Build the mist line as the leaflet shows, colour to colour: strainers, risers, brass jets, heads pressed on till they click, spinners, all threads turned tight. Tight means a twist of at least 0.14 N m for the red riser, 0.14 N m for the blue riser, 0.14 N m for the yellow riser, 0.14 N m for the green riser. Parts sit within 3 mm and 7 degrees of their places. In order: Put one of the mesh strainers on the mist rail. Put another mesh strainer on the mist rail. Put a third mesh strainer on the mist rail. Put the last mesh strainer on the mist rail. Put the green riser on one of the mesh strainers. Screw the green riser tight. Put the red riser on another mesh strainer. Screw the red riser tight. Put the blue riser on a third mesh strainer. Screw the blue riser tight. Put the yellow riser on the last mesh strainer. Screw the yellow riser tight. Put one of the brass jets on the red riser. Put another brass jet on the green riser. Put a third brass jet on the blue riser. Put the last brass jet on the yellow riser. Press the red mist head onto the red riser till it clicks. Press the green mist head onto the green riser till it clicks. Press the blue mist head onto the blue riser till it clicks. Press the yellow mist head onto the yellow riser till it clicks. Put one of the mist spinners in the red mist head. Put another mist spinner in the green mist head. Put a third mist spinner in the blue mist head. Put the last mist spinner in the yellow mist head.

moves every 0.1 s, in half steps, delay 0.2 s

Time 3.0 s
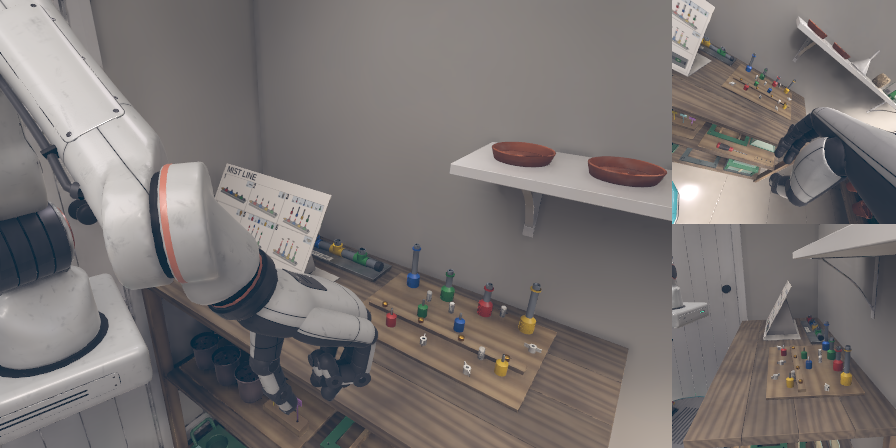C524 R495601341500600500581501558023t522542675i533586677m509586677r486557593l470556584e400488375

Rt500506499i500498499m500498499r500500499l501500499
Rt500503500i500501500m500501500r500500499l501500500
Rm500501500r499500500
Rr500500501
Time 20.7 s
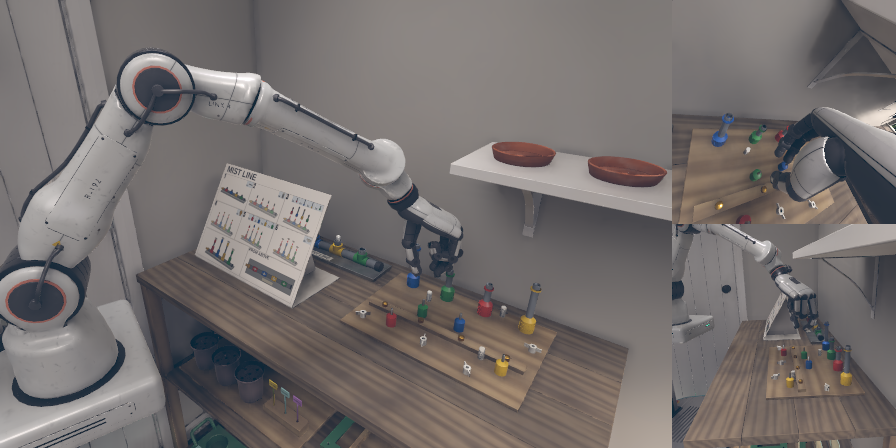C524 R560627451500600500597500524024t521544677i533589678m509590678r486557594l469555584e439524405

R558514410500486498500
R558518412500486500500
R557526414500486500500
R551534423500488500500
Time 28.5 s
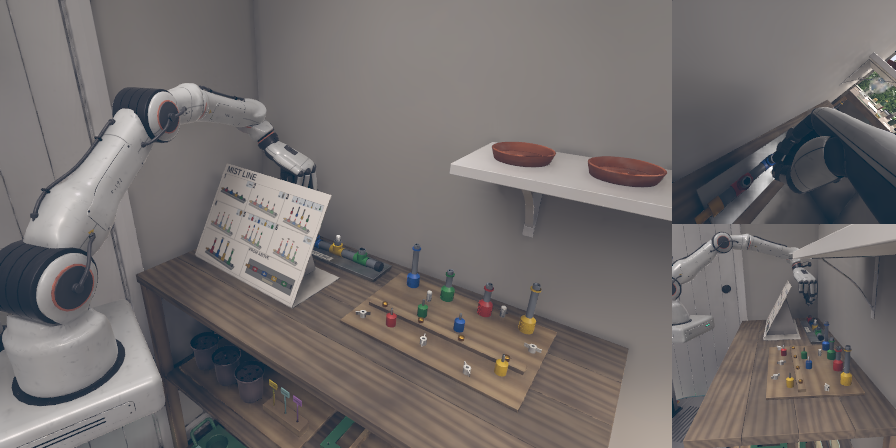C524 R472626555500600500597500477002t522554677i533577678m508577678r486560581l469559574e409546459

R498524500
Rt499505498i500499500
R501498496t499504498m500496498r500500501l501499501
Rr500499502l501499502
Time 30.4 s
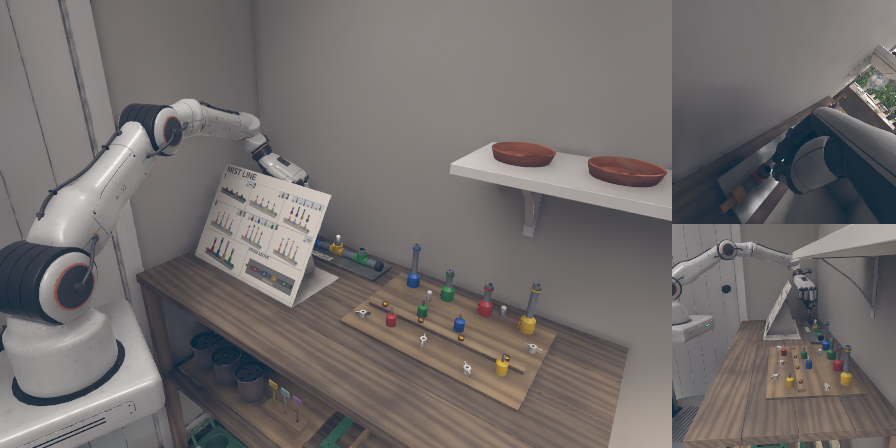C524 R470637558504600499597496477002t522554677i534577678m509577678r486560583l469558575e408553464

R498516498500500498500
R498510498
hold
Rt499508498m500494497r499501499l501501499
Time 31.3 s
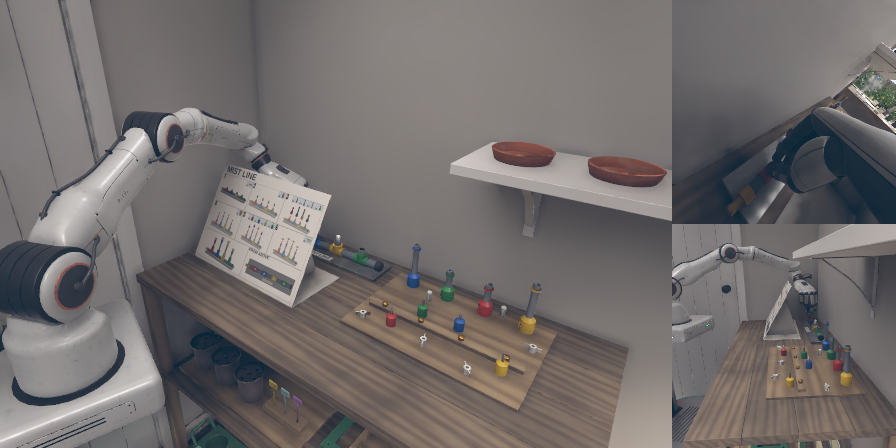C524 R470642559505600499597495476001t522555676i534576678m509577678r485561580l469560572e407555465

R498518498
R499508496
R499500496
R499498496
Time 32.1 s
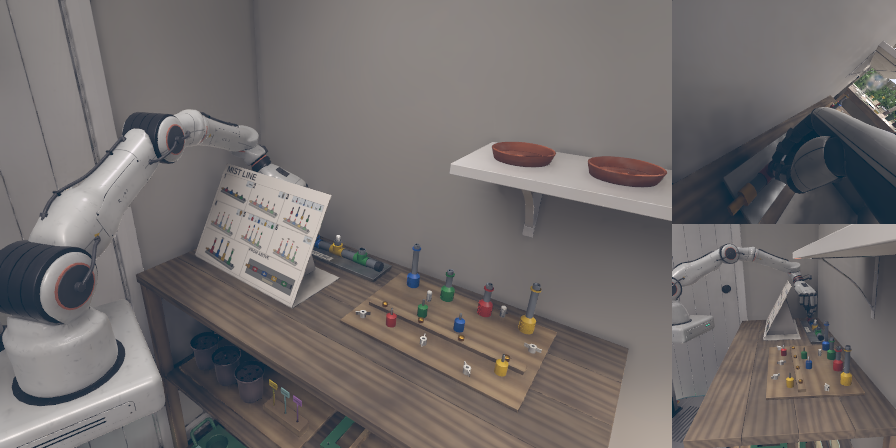C524 R470643559505600499597495476000t522555676i534577677m508577677r485561580l469560572e407555465

R501498496500496500500i500501500m500501500l500500501
Rt500499500i500502500m500502500l501500500
R498498498500498500500t500499500i500503500m500503500l501500500
R498494498500496500500t500498500i500503500m500503500
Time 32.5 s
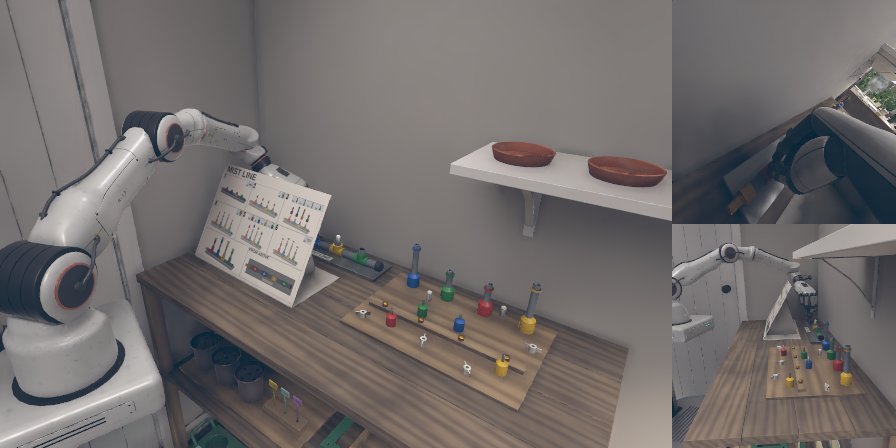C524 R470643559505600499598495479003t522553677i534578677m508577677r485561580l468560573e407554465

R500476498t499491499i500510500m500511500r500497504l501498503
R503452495m500510500r501496505l500499505
R519434479t500494500r500498508l501497507
R537432461500502500500i500502501r500499505l501499504
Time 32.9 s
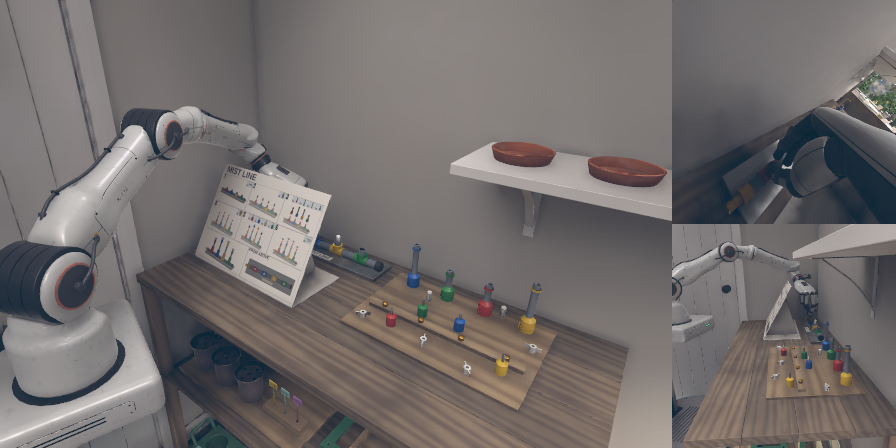C524 R470639559505600499598495481021t521546676i534587677m508588677r486558583l469558576e407552463

R555436442r500500503l500500502
R563444436r500500503l500500502
R568454431500502500500
R570460429r500500503l501500502
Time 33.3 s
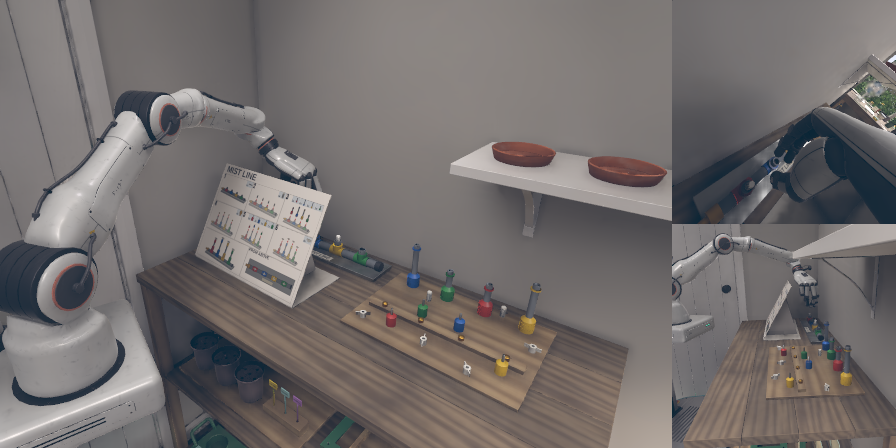C524 R479627550505600499598495480025t522543676i534589678m508590677r486557588l469557580e409544457

R573464428500502500500r500500503l501500502
R573466428500504500500r500500503
R571472427502506500500l501499501
R573476426502508502500l501499501
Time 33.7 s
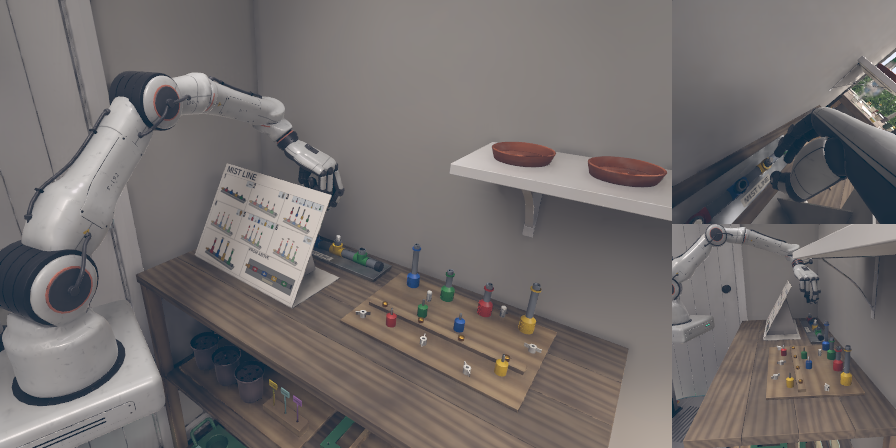C524 R495618535505600499598495479025t522543677i534589678m508590677r486557592l469557583e414534447

R576482424502510502500
R575490424502514500500
R574496424502516500500
R575500424503518503500
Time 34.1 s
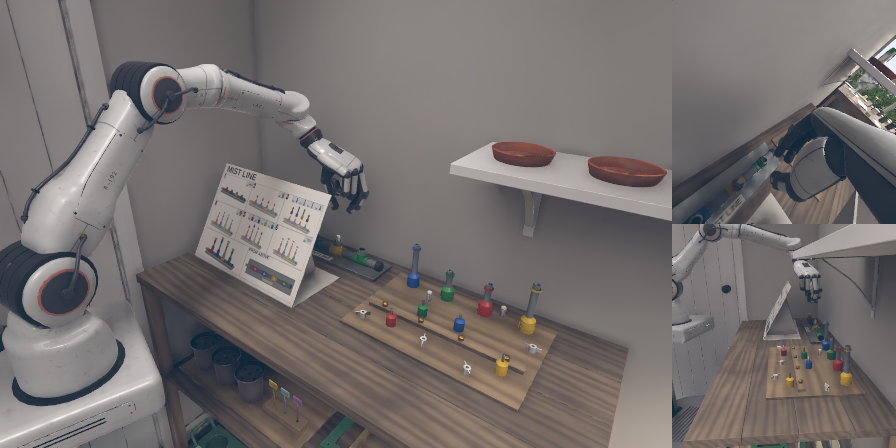C524 R513614517503600501596498470025t522543677i534589678m508590677r486557594l470556584e421529437

R575506426503522503500
R575512426503524503500
R574520424505528503500
R574526424508530502500
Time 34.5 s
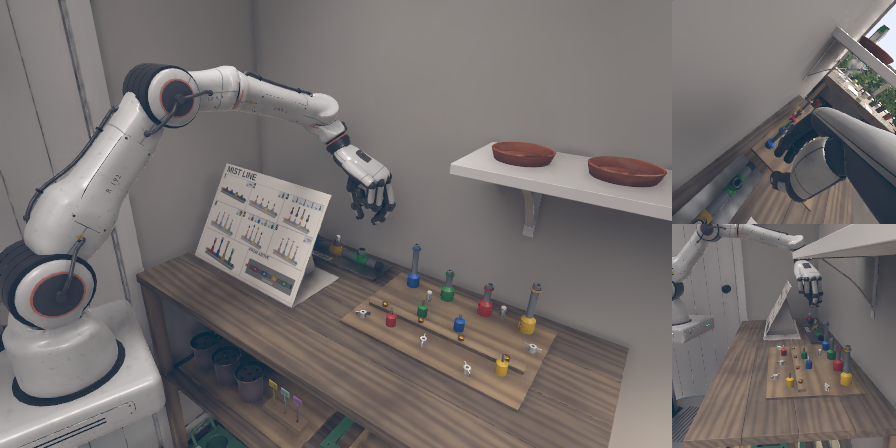C524 R530616501500600504590502456025t522543677i534589678m508590677r486557594l470556584e429530433

R573528426508530502500
R571532425506530501500
R568538429506530501500
R568544431508530502500
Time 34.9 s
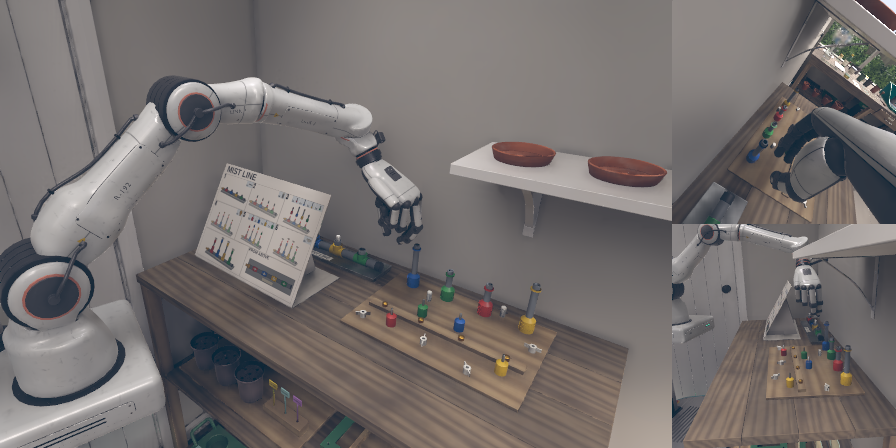C524 R546622485499600510577507437025t522543677i534589678m508590677r486557594l470556584e439536431

R560552439506526501500
R551560445504522499500
R532560466504514499500
R514550484
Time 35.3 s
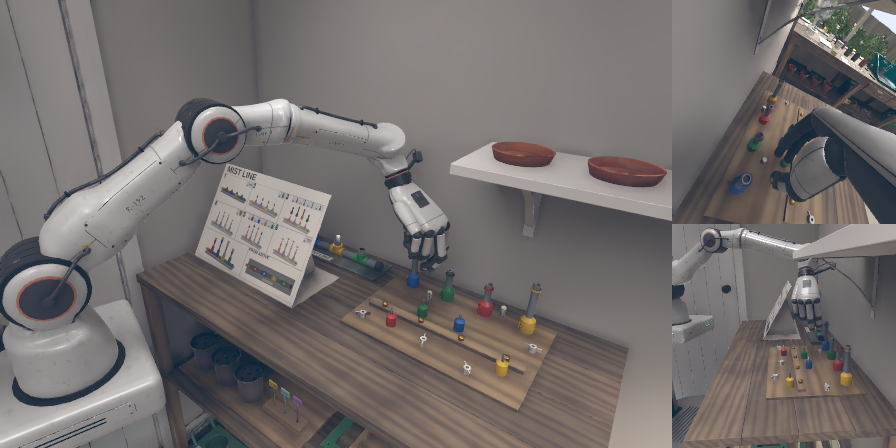C524 R559634472500599515563512423025t522543677i534589678m508590677r486557594l470556584e449546429

R501526496
hold
hold
hold
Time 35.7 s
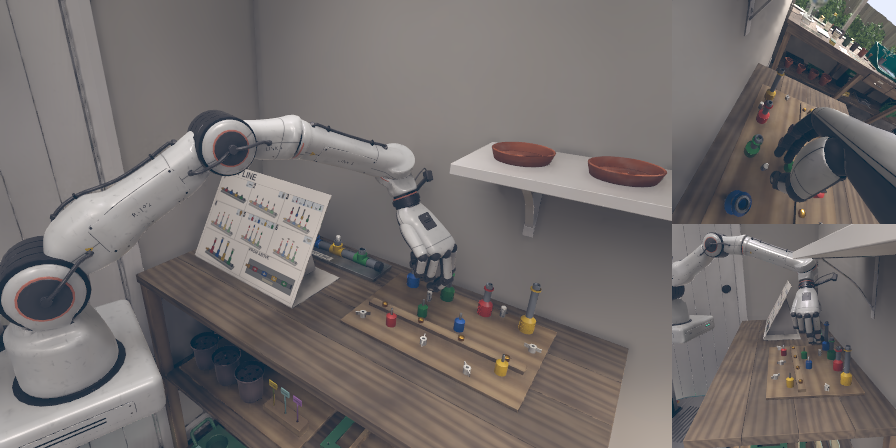C524 R561642470500599516561513422025t522543677i534589678m508590677r486557594l470556584e452548429

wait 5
R498498500
hold
hold
R498498500
hold
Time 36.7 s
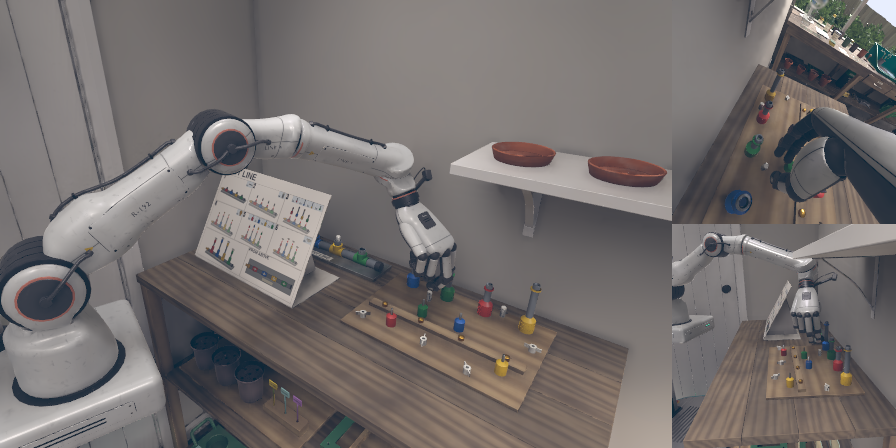C524 R561641470500599516561512422025t522543677i534589678m508590677r486557594l470556584e451548429

R500502500
R505518503
R510536508
R514544511
R512542511
R507532506
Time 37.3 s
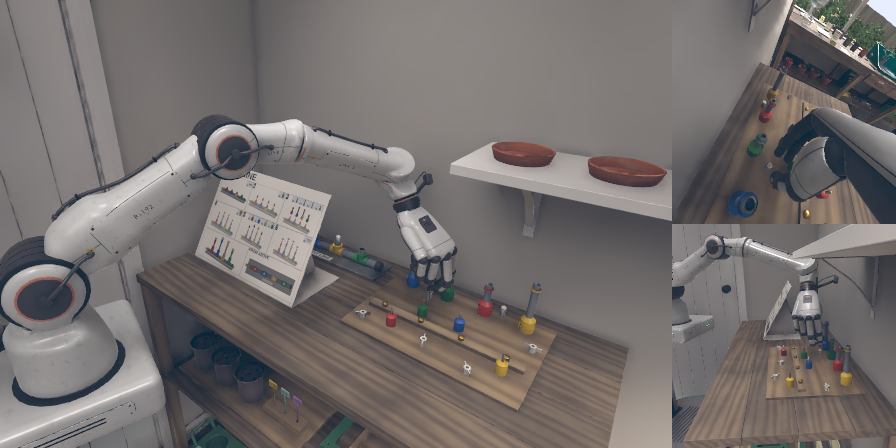C524 R563647472500599516561512422025t522543677i534589678m508590677r486557594l470556584e454554431

R502522500
R500510498
hold
hold
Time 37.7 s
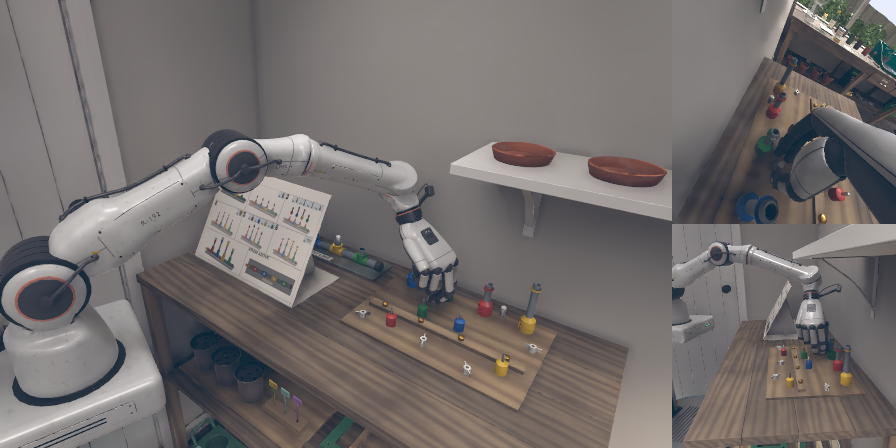C524 R564654473500599516561512422025t522543677i534589678m508590677r486557594l470556584e456558432

R498498500
Rt500502500i500496500m500498501
Rt500505500i500494500m500496501
Ri500494500m500495500
Rt500504500i500494500m500494500
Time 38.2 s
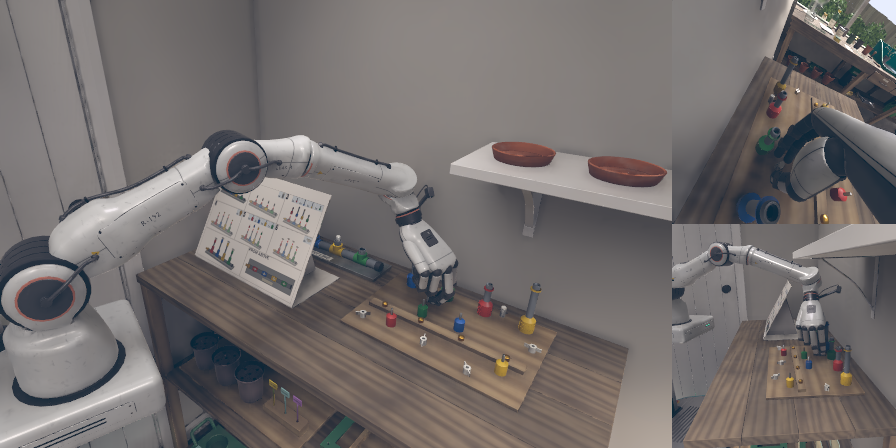C524 R564654473500599516561512422020t522546677i534586678m508588678r486557594l470556584e456558432

Rt500504500i500494500m500494500
Rt500504500i500493500m500495500
Rt499504500i500493499m500494499
Rt499504500m501494499
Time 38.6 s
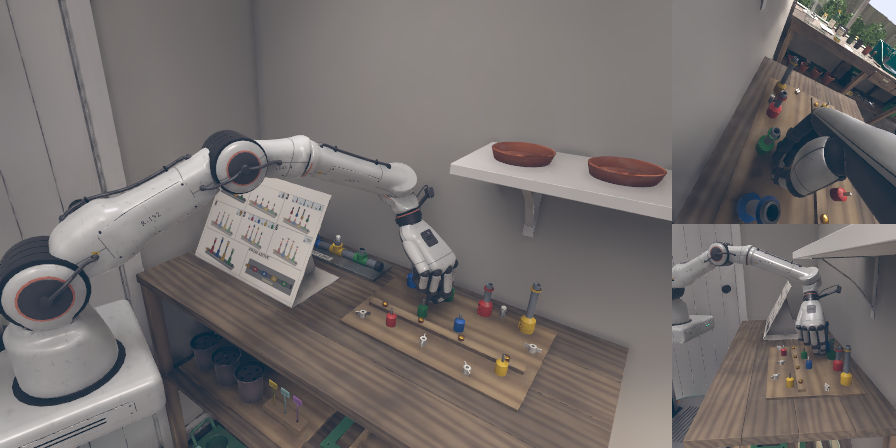C524 R564654473500599516561512422008t522550677i534579679m508581678r486557594l470556584e456558432

Rt500501500i500498500m500499500
Rt501505498i499498499m500499499r500500498l500500499
R498494498t501506498r500500496l500500496
R497476497r500500496
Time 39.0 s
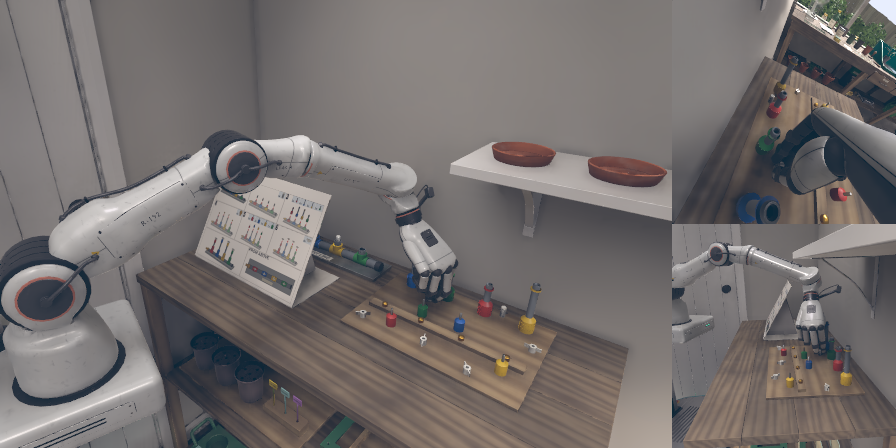C524 R564654473500599516561512422004t521552677i534574678m509578678r486557594l470556584e456558432

R492452498500498498500i499497500m500497499r500500496l501501496
R479426502500494498500r500501496l501501497
R468412507500488500500i499496499l500501497
R459406520500482500500r500501497
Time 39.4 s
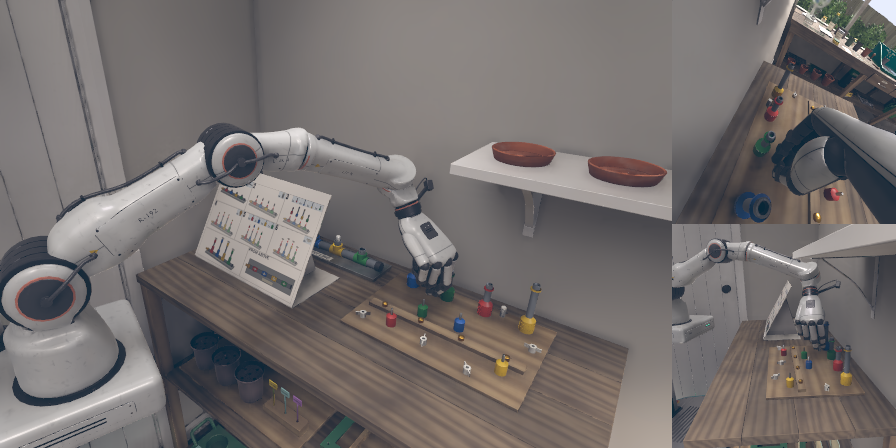C524 R563647473501599516562512423002t521553676i534575679m509578678r486557588l470556579e454554431

R452412533500478500500t501506499r499501498
R444420549498474498500t501506498m500497498r499501498l500501498
R440430561499474496500t501507498m500496498r500501497
R436444568499474496500r500501497l501501498
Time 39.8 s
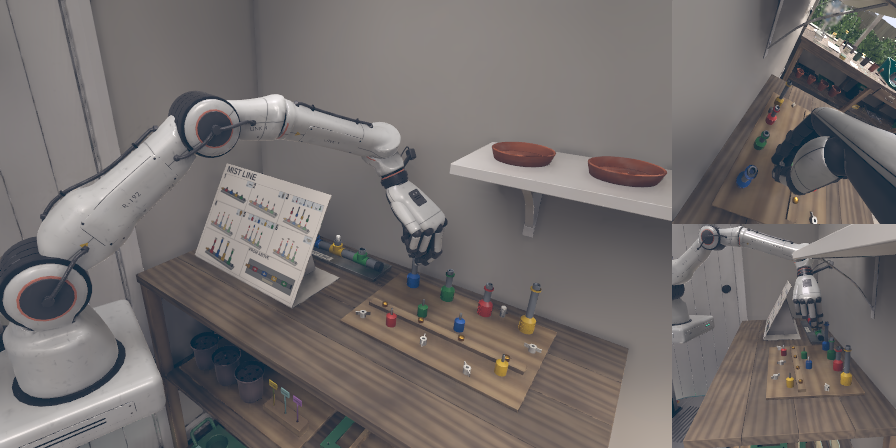C524 R553625481500599516575511434002t521553677i534574678m509578678r486558585l469558576e442537428

R434456570498474498500r500502498
R431470573500478502500
R429484575499482504500
R426498576499484506500
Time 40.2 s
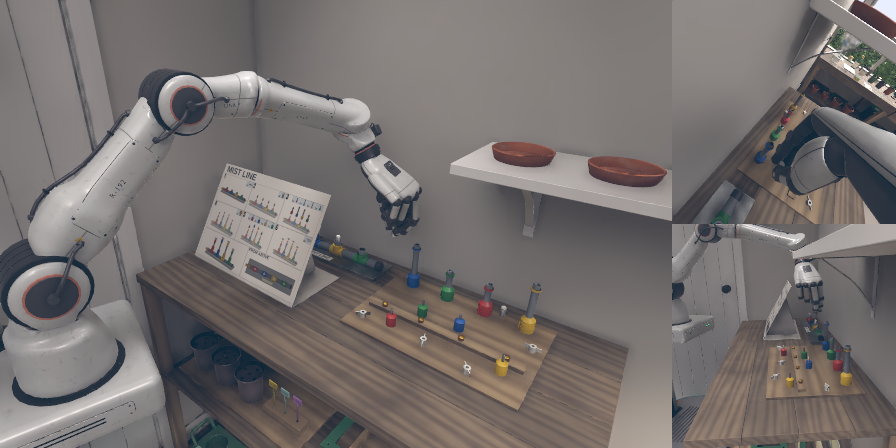C524 R538616497499599515586508449002t521553676i534574678m509578678r486560582l470559575e433531430

R424506578499486506500
R427510574497486503500
R425512572498484500500
R425516572500482500500
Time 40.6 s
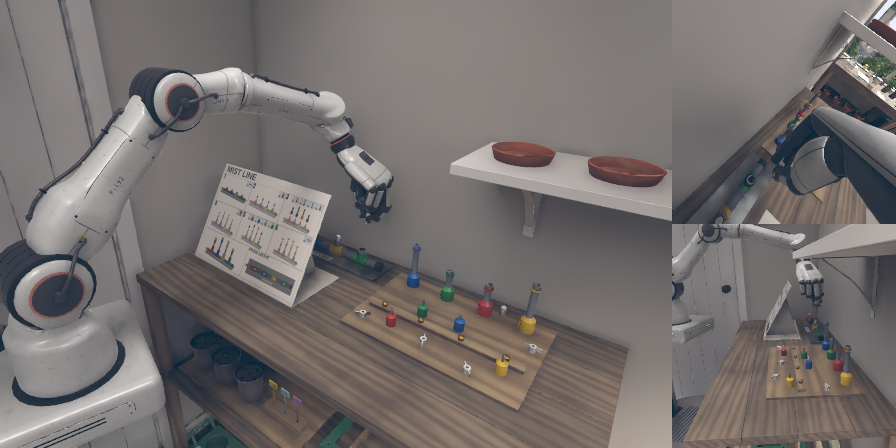C524 R522617514495599512591510459002t521553676i534574678m509578678r486560582l470559575e427532436

R421518571500482500500
R422522567502486498500
R419528563504488501500
R419534554503490503500
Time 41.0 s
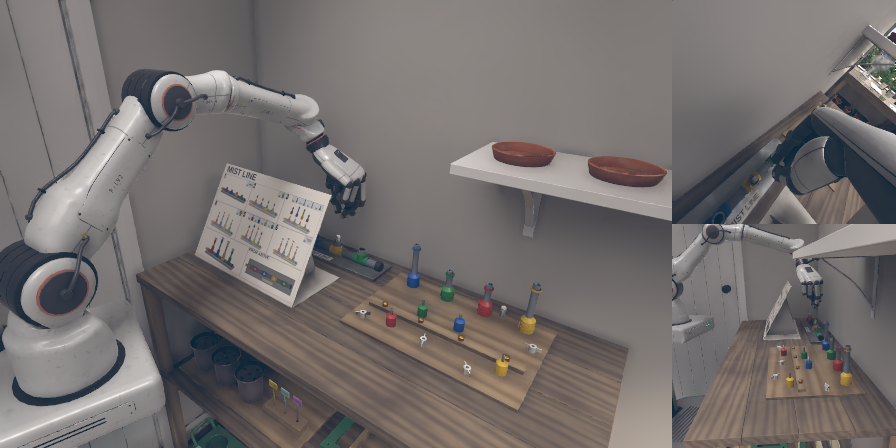C524 R507620528494599510595508470002t521553676i534574678m509578678r486560582l470559574e423532440

R423540543503494505500
R443540527505496505500
R466536513
R487520501
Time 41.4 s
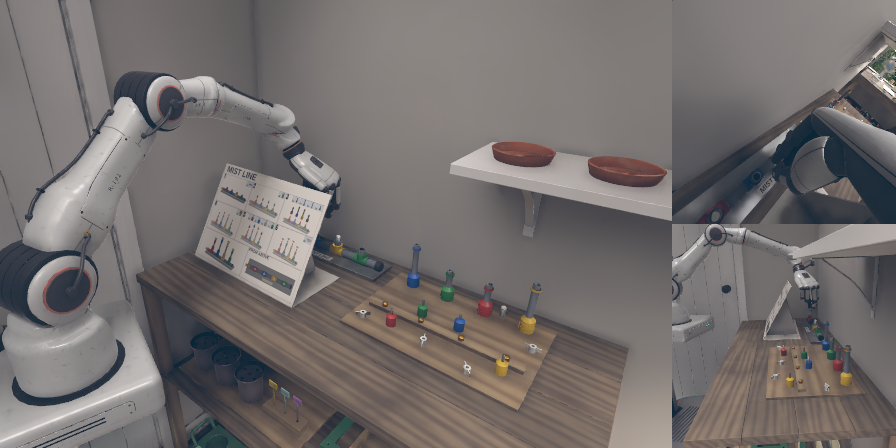C524 R490629540492599512596510476002t521553676i534574678m509578678r486560582l470559574e417534445

hold
hold
hold
hold
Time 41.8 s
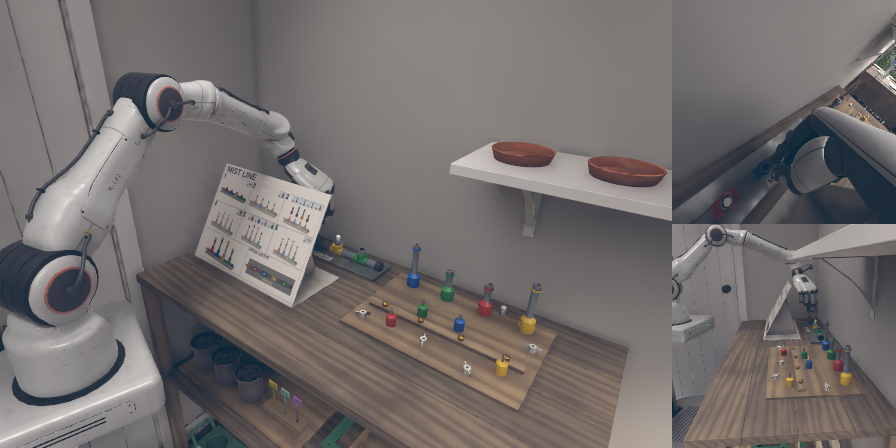C524 R487633541491599513597511477002t521553676i534574678m509578678r486560582l470559574e416534447

hold
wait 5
R500504502497502495500t502509497i499496498m499495498r500500499l500500499
R500510508492502490500t503510497i499495498r500501498
R499514514490500490500l500501498
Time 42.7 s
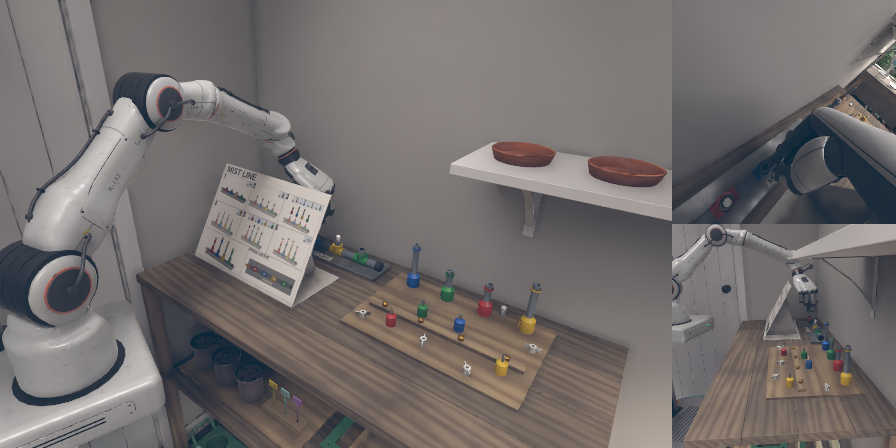C524 R487633541492599513597511476002t521553676i534574678m509578678r486560582l470559574e416534446

R497514516490500490500r499501498
R499516514490502488500t500507498
R499516512492502488500t500505499i499497499m500497499
R498516508493500492500i499496499
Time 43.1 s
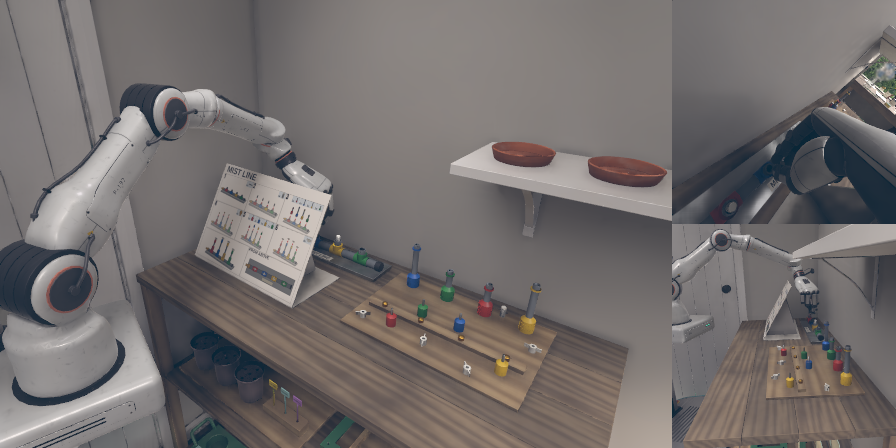C524 R488636544499600505597502475000t523555676i534574678m508577678r486561580l469560572e415540452

R500514502497500495500
R500514500
R498514498i499497499
R498508498t500506498
